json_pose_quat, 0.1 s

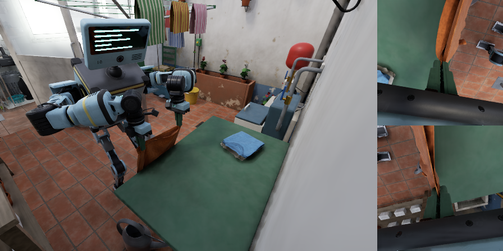R 595 -149 939, 7 1 -100, 99 12 7, 3. L 577 87 944, 8 1 -100, -99 -10 -8, 3. Base. Camera 1104 -418 1409, -56 62 -55, 73 69 3
{"right": {"position": [0.595, -0.149, 0.939], "rotation": [0.025, 0.664, 0.747, 0.026], "gripper": 0.003}, "left": {"position": [0.577, 0.087, 0.944], "rotation": [0.030, -0.742, 0.669, -0.027], "gripper": 0.003}, "base": [0.000, 0.000, 0.000]}

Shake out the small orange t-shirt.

{"right": {"gripper": 0.005}, "left": {"gripper": 0.006}, "base": [0.011, 0.000, 0.000]}
